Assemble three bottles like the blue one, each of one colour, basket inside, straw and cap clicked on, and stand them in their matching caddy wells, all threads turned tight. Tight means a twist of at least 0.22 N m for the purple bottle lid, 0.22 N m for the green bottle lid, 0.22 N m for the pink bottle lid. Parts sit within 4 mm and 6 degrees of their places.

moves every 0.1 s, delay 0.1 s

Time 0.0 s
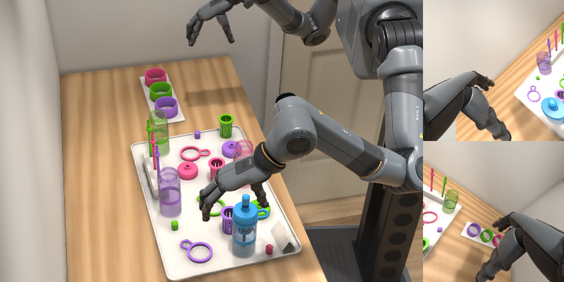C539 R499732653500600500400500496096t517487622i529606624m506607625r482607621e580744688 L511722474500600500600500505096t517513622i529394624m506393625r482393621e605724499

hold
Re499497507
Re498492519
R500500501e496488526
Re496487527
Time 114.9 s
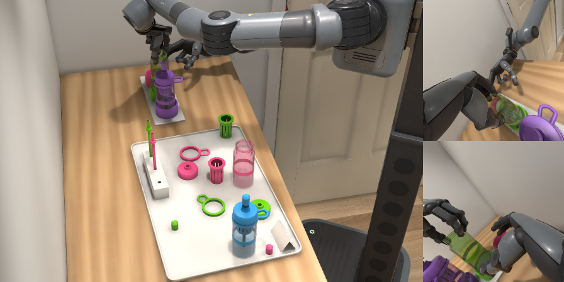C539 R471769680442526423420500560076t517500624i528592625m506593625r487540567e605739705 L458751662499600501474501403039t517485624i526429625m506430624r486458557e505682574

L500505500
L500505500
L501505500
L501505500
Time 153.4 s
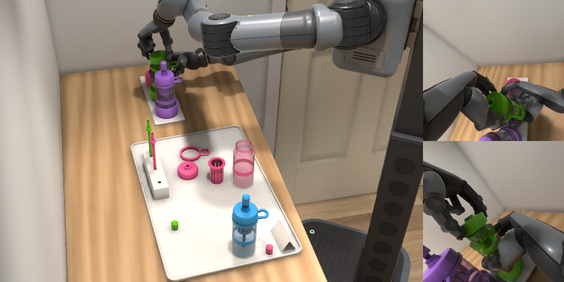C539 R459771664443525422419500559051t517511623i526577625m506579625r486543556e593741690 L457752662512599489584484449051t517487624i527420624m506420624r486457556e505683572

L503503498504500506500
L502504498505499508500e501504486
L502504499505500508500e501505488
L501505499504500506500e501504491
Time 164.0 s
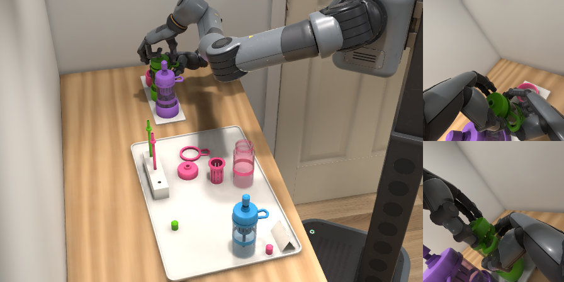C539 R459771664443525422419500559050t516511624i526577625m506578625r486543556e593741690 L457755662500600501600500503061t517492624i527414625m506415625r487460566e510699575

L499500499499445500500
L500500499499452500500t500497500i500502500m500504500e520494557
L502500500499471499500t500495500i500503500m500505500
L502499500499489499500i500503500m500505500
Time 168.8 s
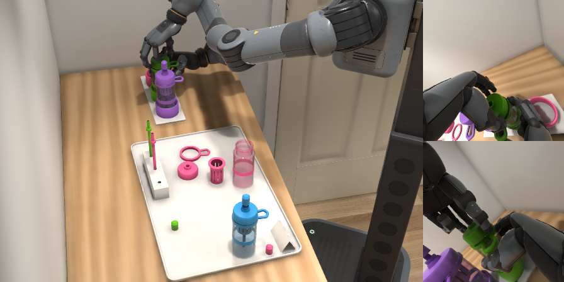C539 R459772664443525422419500559050t517511623i526577624m506578625r486543556e593741690 L457755662499600501574500567061t517493624i527415625m506415625r487460567e518704597

Rt501530495i500486498 L501500499499494500500t500496500i500504500m500505500
Lt500501500i500504500m500505500
L500500499500499499500i500505500m500501500
Li500505500
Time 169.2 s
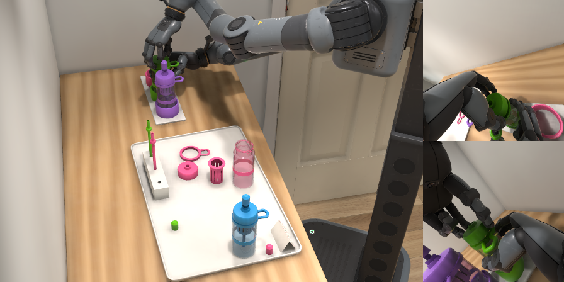C539 R459772664443525422419500559050t516511623i526577624m506578625r486543556e593741690 L457755661499600500562501579055t517490624i527419625m506420625r487460567e521702604

Li499505500
Lt500496500i500502500m500503500
Lt501489499i500504499m500506499r500500498
Lt501483499i499507499m500508498r500500497
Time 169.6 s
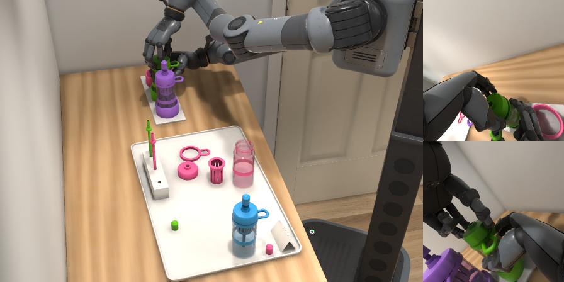C539 R460771664443525422419500559050t516511624i526577624m506578625r486543556e593741691 L457755661499600500561500579054t517492624i526422625m506420625r487460567e521702604

L500500500500503500500i499508499m500508498
L501500501500513500500t501483499i499510499m500510498r500500497
L501500501500524500500r500500497e486505469
L500500500500535500500
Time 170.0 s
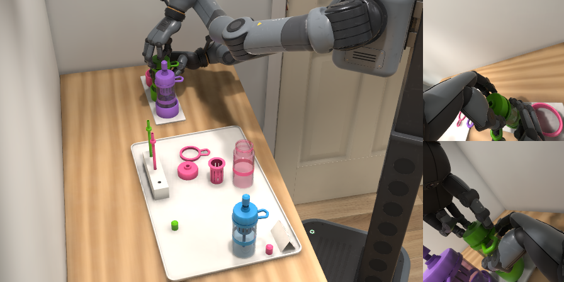C539 R459771664443525422419500559050t516511624i526577624m506578625r486543556e593741690 L457755662499600500568500574051t517489624i526423625m506421625r487460564e519703601

L500501500500541500500r500500497
L501500500500543500500
L502500500500541500500
L501500500500532500500t500483498r500499497e493495468
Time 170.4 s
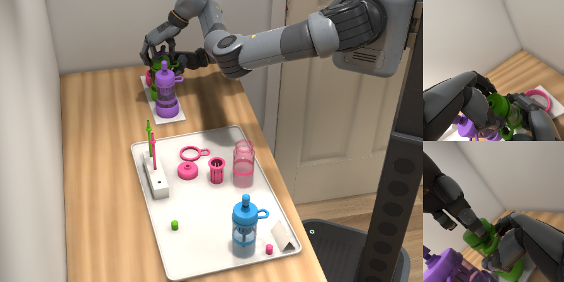C539 R459771664443525422419500559050t516511624i526577625m506578625r486543556e593741690 L457755662499600500597501525050t517489624i526423625m506422625r487460560e513705582

L501500500500524500500
L500500501500521500500
L500500501500520500500
L500500500500519500500r500499499
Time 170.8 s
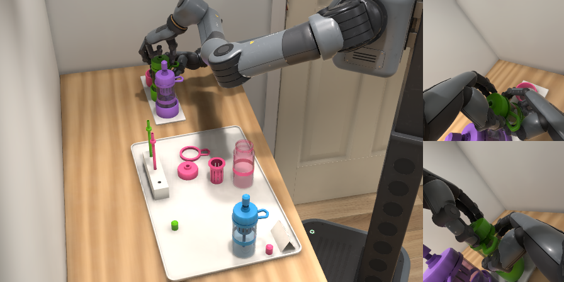C539 R459771664443525422419500559050t516511624i526577625m506578625r486543556e593741690 L458755662499600499599501484050t517489624i526423625m506422625r487459557e511703571

L500500499501519499500
Rt503531495i500487498m499485496 L500500500501520499500
L500500500500520500500
L501500500500520500500e497491489
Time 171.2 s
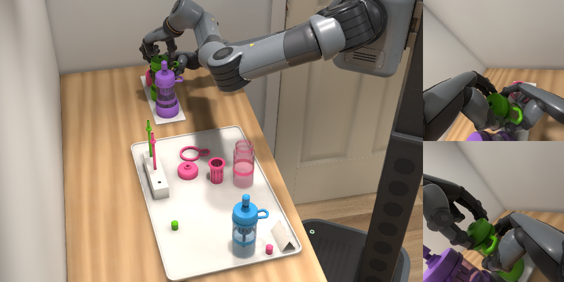C539 R459771664443525422419500559050t516511624i526577625m506578625r486543556e593741690 L458755662499600500590501456050t516489624i526423625m506422625r487458556e510702565

L501500500500520500500
L500500499500520500500
L500500499500520500500
L500500499500520500500
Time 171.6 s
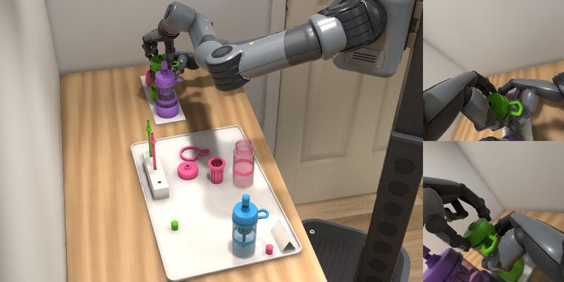C539 R459771664443525422419500559050t516511624i526577625m506578625r486543556e593741690 L458755662499600500572500431050t516489624i526423625m506422625r487458556e509698561

L500500500500520500500
L500500500500520500500
L500500499500520500500
L500500499500520500500
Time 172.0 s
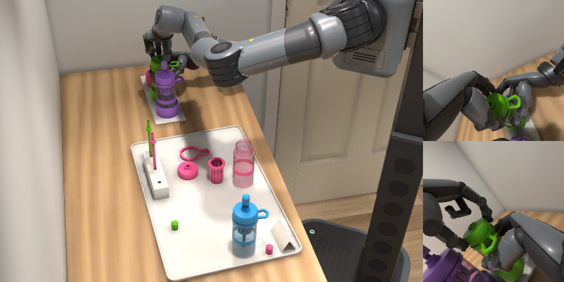C539 R459772664443525422419500559050t516511624i526577625m506578625r486543556e593741690 L458755662499600500549500413050t516489624i526423625m506422625r487458556e508695560

L500500499500520500500
Ri500486497m499485496 L500500500500520500500t502483498r500499500
L500500500500520500500
L500500499500521500500
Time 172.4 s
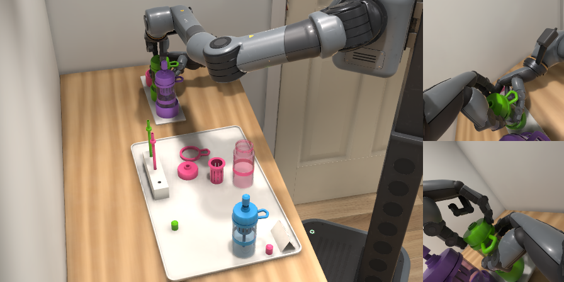C539 R459772664443525422419500559050t517511624i526577625m506578625r486543556e593741690 L459755662499600500521500402050t516489624i526423625m506422625r486458556e507693563

L501500499500521500500
L500500500500520500500
L500500500500520500500
L500500499500521501500
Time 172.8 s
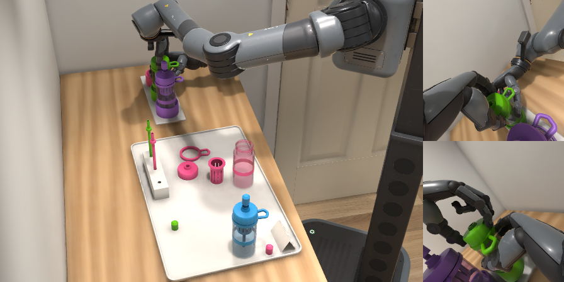C539 R459772664443525422420500559050t517511624i526577624m506578625r486543556e593741690 L459755662500600500491500400050t518489624i526423625m506422625r486457556e507694569

R500500500500500500500 L500500500500499500500t497483498
Rt502531494i500487498m499486496
hold
hold
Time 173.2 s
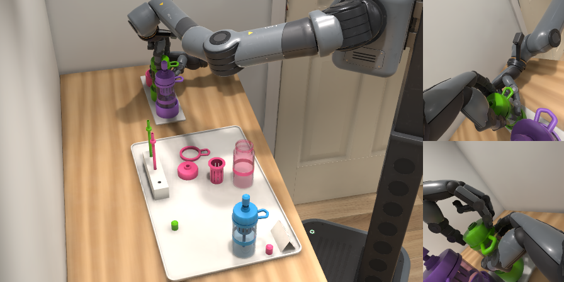C539 R459772664442525423420500560050t517510624i526577624m506578624r486543556e593742689 L459755662500600500485500401050t518490624i526423625m506422625r486457556e508694571

hold
L500500500500505500500
L500500500500509500500
L500500500500511500500
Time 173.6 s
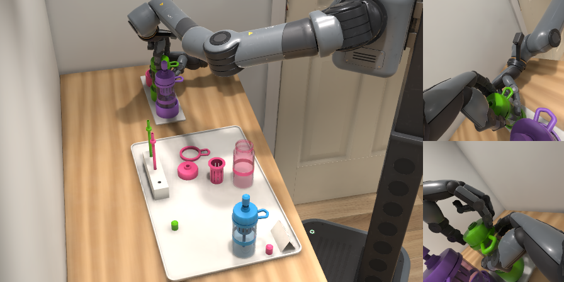C539 R459772664442525422420500560050t517511624i526577624m506578624r486543556e593742689 L459755662500600500482500402050t518490624i526423625m506422625r486457556e508694571

L500500500500511500500
L501500500500507500500t496483498
hold
hold
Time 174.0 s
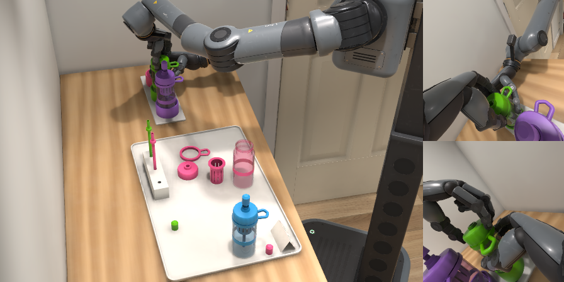C539 R459772664442525423420500560050t517510624i526577624m506578624r486543556e593742688 L459755662500600500470500404050t520490624i526423625m506423625r486457556e508694576

hold
Lt497492499i500505499m500504499
Lt501500500i500501500m500501500
Lt500501500i500499500m500499500
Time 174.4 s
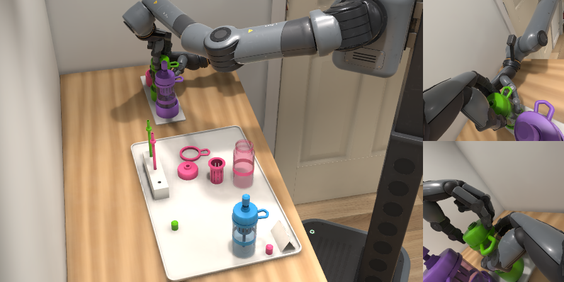C539 R459772664441525423420500561050t517510624i526577624m506578624r486543556e593742688 L459755662500600500471500404051t520490624i526423625m506422625r486457556e508694576

Lt500501500i500498500m500498500
Lt499502500i500498500m500498500
Lt499503500i500497500m500497500
Lt498504500i501493500m500493500r500502504
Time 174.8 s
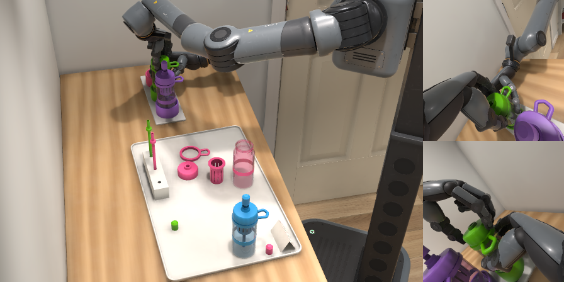C539 R459772664442525423420500560050t517510624i526577624m506578624r486543556e593742689 L459755662500600500470500405055t520492624i526421625m506420625r486457556e508694576

Lt498502500r500503506
Lt498499500m500496500r500503507
Lt499497500i500499500r500501506
L500494500m500501500r500500504
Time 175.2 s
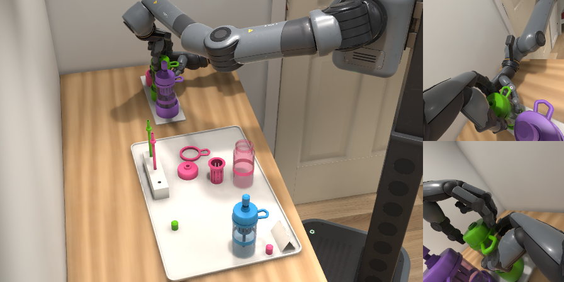C539 R459772664442525422420500560050t517511624i526577624m506578624r486543556e593742690 L459755662500600500469500405064t518495624i527414625m506414625r487460562e508694576

L500483500
L499473497t499499500r500500502
Rt501531494i500487498m499486497 L499466491t499500500r500500501e495484485
Ri500487498m499486497 L500465478t499495500i500504500m500506500e495484474
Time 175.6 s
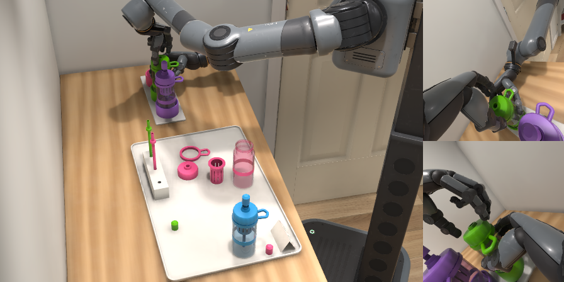C539 R459772664442525422420500560050t517511624i526577624m506578624r486543556e593742690 L459749661500600500469500405061t517492624i527414625m506414625r487460566e507692574

Ri500487498m499486497 L499470461t500489500i499509500m500511500e498488461
Ri500486498m499485497 L498478447t500488500i499511500m500512500e502492453
Ri500486498m499485497 L497488440500501500500t500489500i499511500m500513500e507493450
Ri500486498m499485496 L497496437t500490500i499513500m500511500e510493452
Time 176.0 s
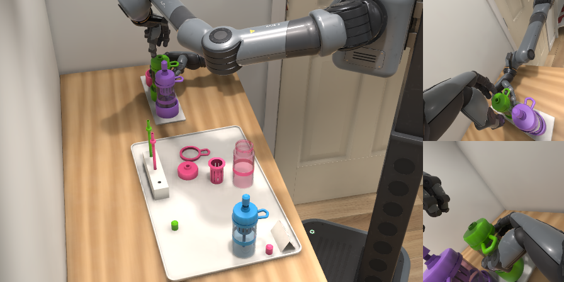C539 R459772664442525422420500560050t516511624i526577624m506579625r486543556e593742690 L458736646499600500469500405044t517484624i526422625m506424625r487460567e507686558

Rt502530494i500486497m499484496 L498501437t500491500i499507500m500506500
Ri500486497m499484496 L498504438t500497500i499506500m500504500
Ri500486497m499484496 L497507438499501499500t500496500
Ri500486498m499484496 L497508438t500498499i500504499m500503499
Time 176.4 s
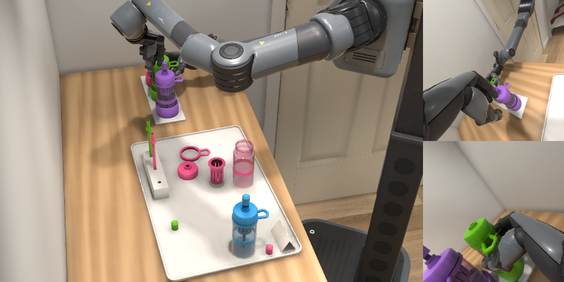C539 R459772664443525422420500559050t516511624i526577624m506579625r486543556e593742690 L457736620499600501469500405024t517474624i525433625m506433625r487460567e512684538

Ri500486498m499484496 L498510438t500499499i500501499m500501499
Ri500486498m499484496 L498511440t500499500e517494474
Ri500485498m499484496 L498511443i500499500e513493480
Ri500485498m499484496 L498510452e512495484
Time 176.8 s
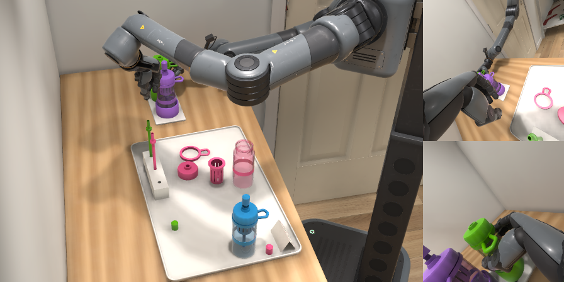C539 R459772664443525422420500559050t516512624i526578625m506579625r486543556e593741690 L457740593499600500468500405020t517472623i525435624m506436624r487460567e520683525

Ri500485498m499484496 L499509465e509498489
Ri500485497m499484496 L499505480500501500500
Ri500485497m499484496 L499502492
Ri500485497m499484496
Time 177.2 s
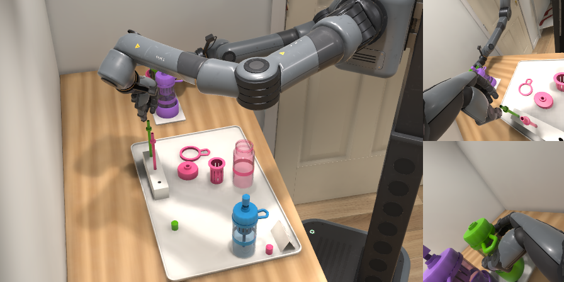C539 R459771664442526422420500560050t516511624i526578625m506579625r486543556e593742690 L456743577499600500467500405020t517472624i525435624m506435624r487460567e524681520

Ri500486497m499484496
Ri500486497m499484496
Ri500486497m499484496 L501504500
Ri500486498m499484496 L503511501499499500500
